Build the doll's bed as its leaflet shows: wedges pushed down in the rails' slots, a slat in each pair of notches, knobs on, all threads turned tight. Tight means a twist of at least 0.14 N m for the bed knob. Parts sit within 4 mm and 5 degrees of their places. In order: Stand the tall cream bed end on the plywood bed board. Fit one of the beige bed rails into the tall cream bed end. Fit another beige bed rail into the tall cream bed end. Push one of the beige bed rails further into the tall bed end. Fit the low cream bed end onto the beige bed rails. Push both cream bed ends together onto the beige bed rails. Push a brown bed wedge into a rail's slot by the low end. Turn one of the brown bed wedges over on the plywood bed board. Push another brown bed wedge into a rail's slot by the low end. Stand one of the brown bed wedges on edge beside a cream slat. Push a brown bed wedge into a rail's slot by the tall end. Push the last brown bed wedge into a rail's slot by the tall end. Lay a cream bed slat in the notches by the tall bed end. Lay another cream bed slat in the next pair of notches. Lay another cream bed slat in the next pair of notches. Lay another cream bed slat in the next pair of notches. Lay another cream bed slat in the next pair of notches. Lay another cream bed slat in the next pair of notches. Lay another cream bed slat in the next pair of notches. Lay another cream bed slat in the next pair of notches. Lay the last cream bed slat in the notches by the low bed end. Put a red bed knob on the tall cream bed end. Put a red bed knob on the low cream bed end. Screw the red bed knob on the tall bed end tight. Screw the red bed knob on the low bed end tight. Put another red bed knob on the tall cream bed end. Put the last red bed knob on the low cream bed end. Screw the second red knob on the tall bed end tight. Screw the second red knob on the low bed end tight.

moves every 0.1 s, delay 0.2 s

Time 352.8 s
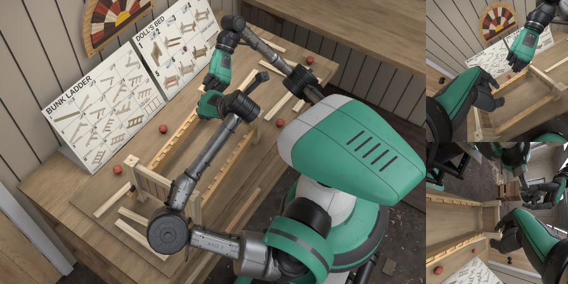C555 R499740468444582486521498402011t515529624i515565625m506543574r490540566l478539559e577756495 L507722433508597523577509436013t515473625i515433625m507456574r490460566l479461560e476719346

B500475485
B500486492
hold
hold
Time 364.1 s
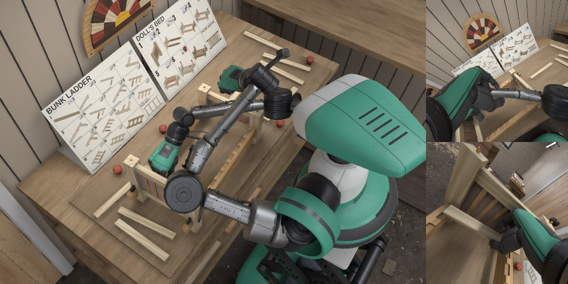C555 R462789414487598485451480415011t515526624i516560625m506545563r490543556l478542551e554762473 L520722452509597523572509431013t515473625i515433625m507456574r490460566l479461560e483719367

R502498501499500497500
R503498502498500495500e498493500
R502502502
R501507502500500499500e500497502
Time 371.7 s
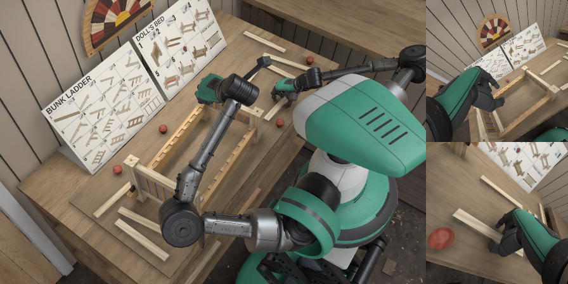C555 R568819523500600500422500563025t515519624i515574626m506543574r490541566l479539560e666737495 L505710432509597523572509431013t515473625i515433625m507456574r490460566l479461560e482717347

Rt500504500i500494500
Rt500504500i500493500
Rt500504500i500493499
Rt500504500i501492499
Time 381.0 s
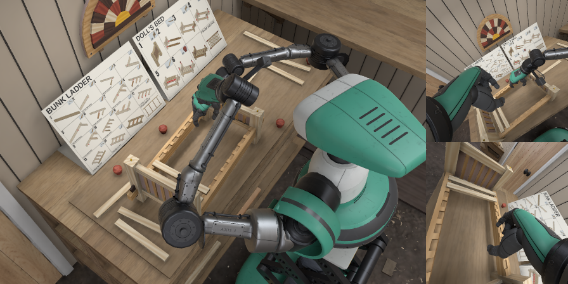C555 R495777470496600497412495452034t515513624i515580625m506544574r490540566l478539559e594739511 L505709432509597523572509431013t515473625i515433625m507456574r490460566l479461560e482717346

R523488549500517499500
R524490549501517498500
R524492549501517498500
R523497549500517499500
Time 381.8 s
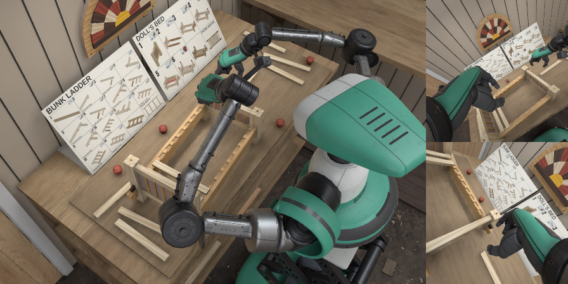C555 R515772512498600498400498502034t515513624i515580625m506544574r490540566l479539560e622737514 L505709432509597523572509431013t515473625i515433625m507456574r490460566l479461560e482717346

R518535538501518499500
R517539536501518499500
R517540534500517499500
R515539531500515499500
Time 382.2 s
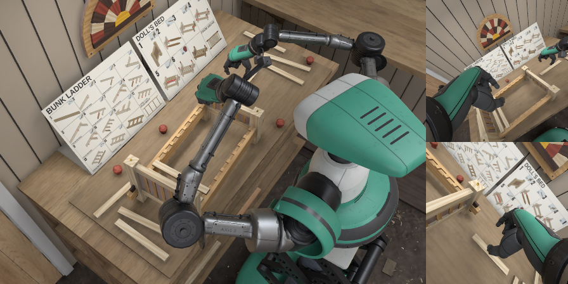C555 R523785530499600499404499529034t515513624i515580625m506544574r490540566l479539560e631739513 L505710432509597523572509431013t515473625i515433625m507456574r490460566l479461560e482717346

R514538528501514499500
R511536522501511500500
R507533515501508500500
R504528507e497503501
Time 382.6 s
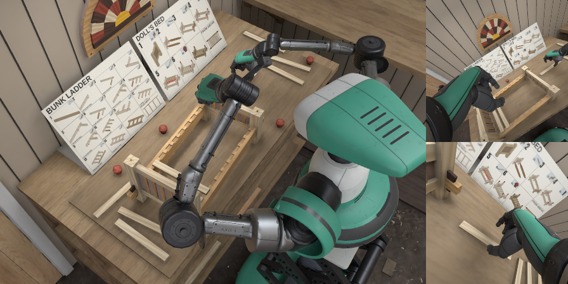C555 R529802543500600499413501550034t515513624i515580625m506544574r490540566l479539560e633743512 L505710432509597523572509431013t515473625i515433625m507456574r490460566l479461560e482717346

R502523502500502500500
R500512501
hold
hold
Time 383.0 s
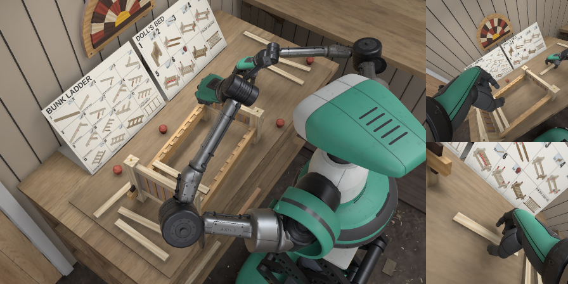C555 R531814546500600499416500555034t515513624i515580625m506544574r490540566l479539560e632745513 L505710432509597523572509431013t515473625i515433625m507456574r490460566l479461560e482718347

hold
hold
hold
R500507500501500500500t500505500i500495500
R500514500501499500500
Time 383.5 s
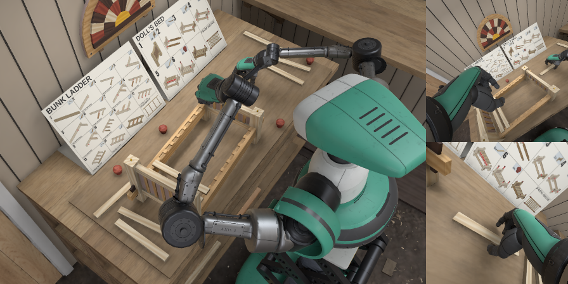C555 R531814546500600500416500555034t515513624i515580625m506544574r490540566l479539560e632745513 L505709432509597523572509431013t515473625i515433625m507456574r490460566l479461560e482717347

R500512500t500505500
R500506500t500504500i500496500
Rt500503500i500496500
Rt500503500i500496500
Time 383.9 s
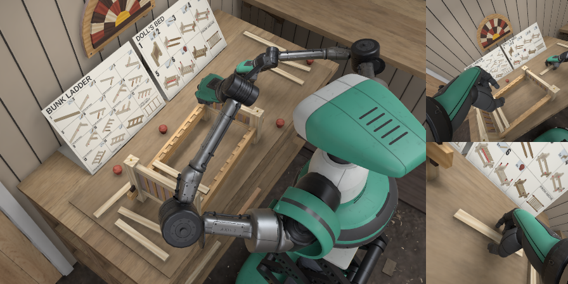C555 R530818547500600500416500554027t515517624i515576625m506544574r490540566l479539560e631746513 L505710432509597523572509431013t515473625i515433625m507456574r490460566l479461560e482717346

Rt500504500i500496500
Ri500496500
Rt500504500i500496500
Rt499504500i499496500
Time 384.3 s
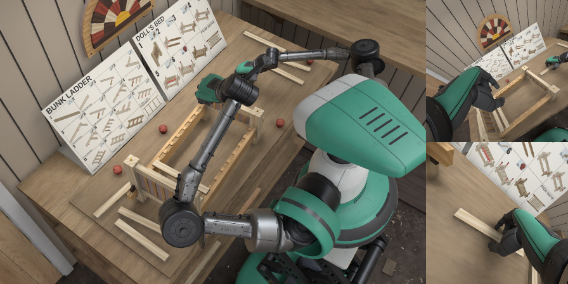C555 R531819546500600500416500554022t515521624i516572625m506543574r490540566l479539560e631747513 L505710432509597523572509431013t515473625i515433625m507456574r490460566l479461560e482717347

Ri499496500
Rt500504500i500496500
Rt500504500i500495500
Rt500504500i500495500
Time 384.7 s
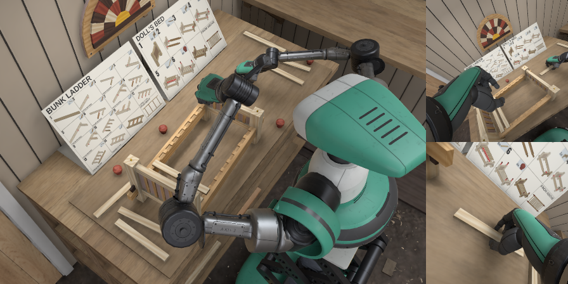C555 R531819546500600500416500554015t515525624i515567625m506543574r490540566l479539560e631747513 L505710432509597523572509431013t515473625i515433625m507456574r490460566l479461560e482717347

Rt500501500i500495500
Rt500503499i500496499
Rt501508498i501492497m500500498r500500498l500500498
Rt502513496i502489496m500500497r500500497
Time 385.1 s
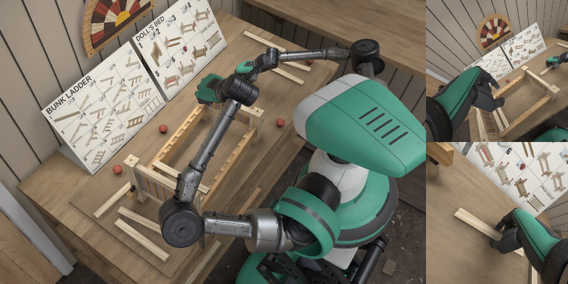C555 R530819546500600500416500554011t515527625i515564626m506543574r490540566l479539560e631747513 L505710432509597523572509431013t515473625i515433625m507456574r490460566l479461560e482717347

R500500500t501513497l501500497
Rt501513497m500500497r500500497
Rm500500497r500500497l501501498
Ri501489497m500500497l500500498
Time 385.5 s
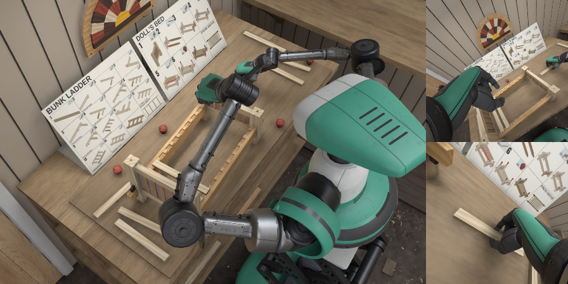C555 R531819547500600500416500554010t515529624i516563625m506544571r490540563l479539557e631747513 L505710432509597523572509431013t515473625i515433625m507456574r490460566l479461560e482717347

Rm500500497r500500497l500500498
Rm500500497l500500498
hold
R500497500m500500497r500501497l500501498 L498500498t500502500i500498500
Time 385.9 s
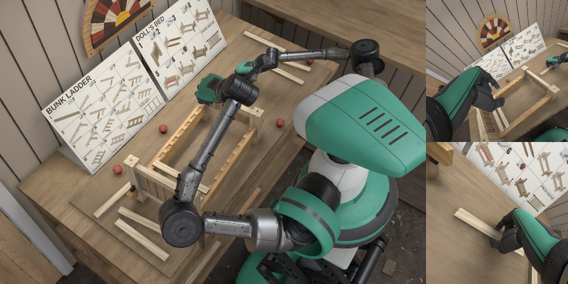C555 R530819547500600500416500554009t515529624i515563625m506544567r490540560l479540554e631747513 L505710432509597523572509431013t515473625i515433625m507456574r490460566l479461560e482717347

R499486499500499500500 L489500489500504501500t500508500i500492500
R498472496500497500500 L478500479499509502500t500513500i500487500
R495460487500493501500m500501498r500501499l500501499 L468499469499512502500
R491454480500489501500 L462500463499514502500e503519462
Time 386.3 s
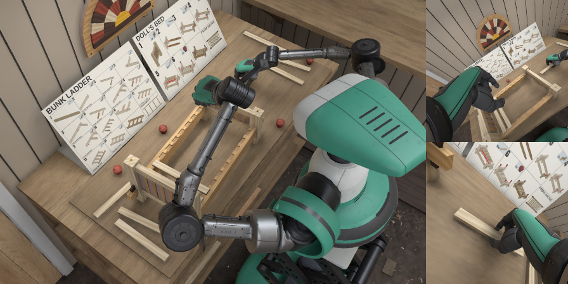C555 R530815546500600500415500553009t515529624i515563625m506544564r490541557l478541552e631746513 L502710429509597522569510428020t515477625i515429625m507456574r490460566l479461560e482719344

R489453476500486501500 L460501461499515503500e507517460
R488454475500485502500r500501499 L460502462499516503500
R488455474499485502500 L461507463498516503500
R488454474499484502500 L462515464498517503500
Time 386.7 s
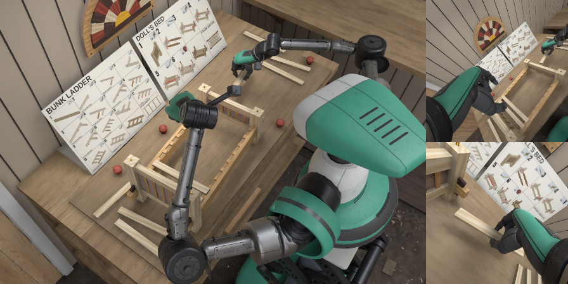C555 R526796538498600501407498538010t515529624i515563625m506545563r490542557l478541552e633742512 L486710413510598518552510416033t515486625i515420625m507456574r490460566l479461560e483727329

R487455473499484502500 L465525467498518503500
R486457471499484502500 L469534471498518504500
R484461467499483502500 L475542477499518504500
R483468463499482503500e483491503 L481547481499517503500
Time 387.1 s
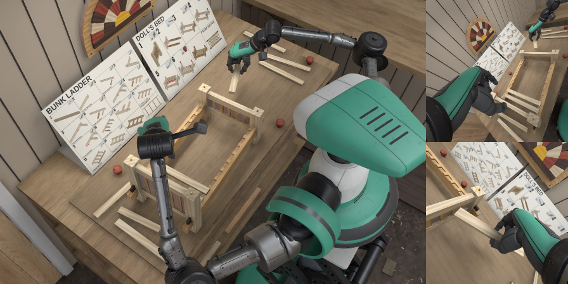C555 R521776526495600499401495515010t515529624i515563625m506545563r490542556l478542551e632739513 L470718399510599513529510405033t515486625i515420625m507456574r490460566l479461560e488734316

R481477458499481503500 L484551485498516503500
R479486455499482502500 L486552487498515503500
R477497453499483502500 L487553487499515503500
R478505452499483502500 L487554487499516503500
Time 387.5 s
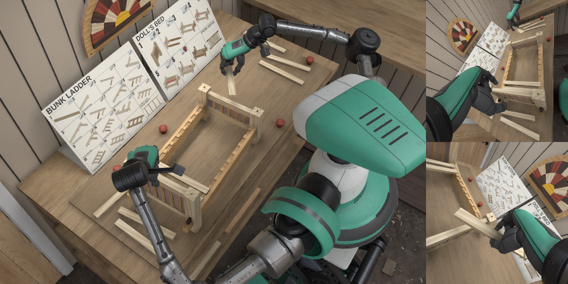C555 R514764509492600497401491488010t515529624i515563625m506545563r490542556l478542551e625736514 L462739391508599508504508400033t515486625i515420625m507456574r490460566l479461560e494739306

R478508452499484503500e474501500 L487553487499516503500
R478510453499485503500 L487552487499515503500
R478511453500485503500 L487553487499515503500
R478512453500484502500 L487554487498515503500
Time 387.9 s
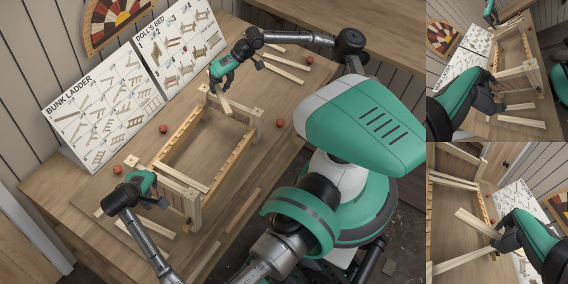C555 R504766488490599494407488464010t515529624i515563625m506545563r490542556l478542551e614737515 L456762385506600505481506402033t515486625i515420625m507456574r490460566l479461560e499741301

R478511453499484502500 L487553488499515503500
R478511453499485502500e465506492 L487552488499515503500e494512508
R478510453499485503500e465505490 L488550488499515503500e493512510
R478510453500485503500e463507487 L489547489499514503500e493513511
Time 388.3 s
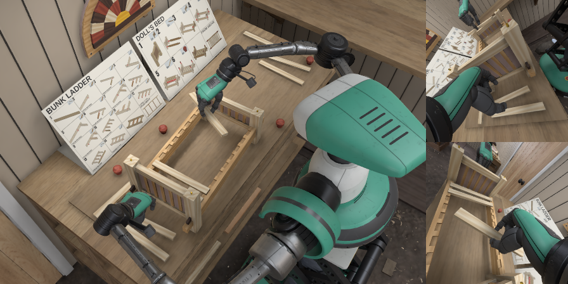C555 R495771468489599491419486444010t515529624i515563625m506545563r490542556l478542551e600740513 L451785379503600503459504409033t515486625i515420625m507456574r490460566l479461560e498745302

R479511453500485503500e462509484 L492543491499510502500
R479511453499485502500e461510480 L494537494499506501500
R480511456499486502500e464510478 L497530497499503501500
R482512460500487503500e468510478 L499523499500502501500
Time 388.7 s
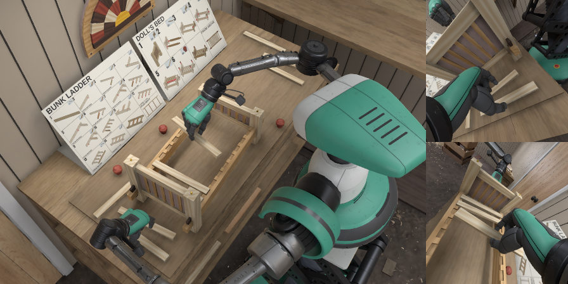C555 R485776447488599488434483427010t515529624i515563625m506545563r490542556l478542551e584742507 L446805375501600501444501417033t515486625i515420625m507456574r490460566l479461560e495750306

R486518469500490502500e477511482 L500513500
R491523479499493501500e485513486 L501504500
R495523490
R499521497500499501500
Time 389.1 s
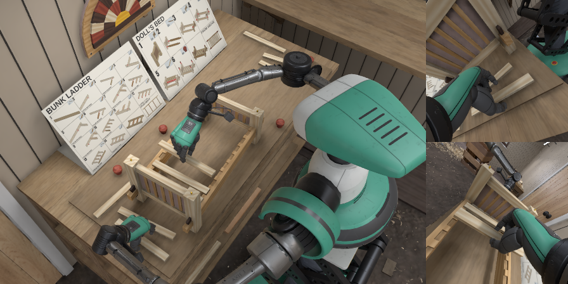C555 R478783431489598485448482416010t515529624i515563625m506545563r490542556l478542551e570747498 L445814374500600501441501419033t515486625i515420625m507456574r490460566l479461560e494754309

R501513500
hold
hold
R500499500
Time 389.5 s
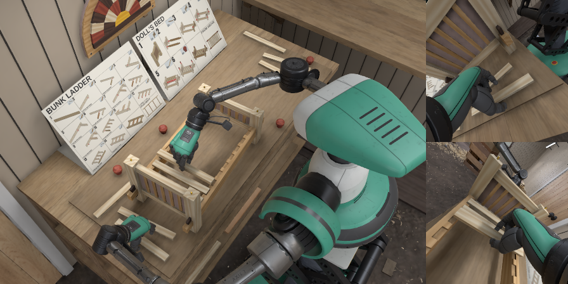C555 R478790430488598485450481415010t515529624i515563625m506545563r490542556l478542551e568751495 L446814375500600501442501419033t515486625i515420625m507456574r490460566l479461560e494753308

hold
hold
R501498501500500501500 L501508501t500493500i500505500
R503497502 L501515502
R502501502500500501500 L501514501t500493500i500505500
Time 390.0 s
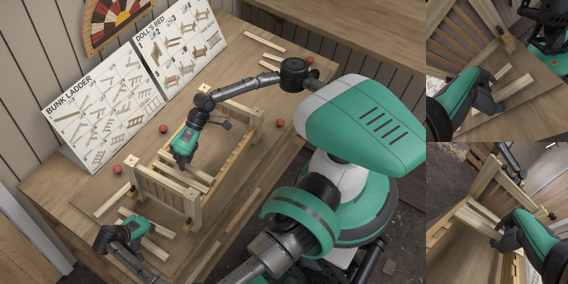C555 R478790430488598485450481415010t515529624i515563625m506545563r490542556l478542551e568751495 L445814375500600501442501419033t515486625i515420625m507456574r490460566l479461560e494753308

R501506501 L501507501499499500500t500495500i500505500
R501509500500500501500 L501503501t500496500i500505500
R501508499 Lt500496500i500505500
R502506499 Lt500495500i500505500
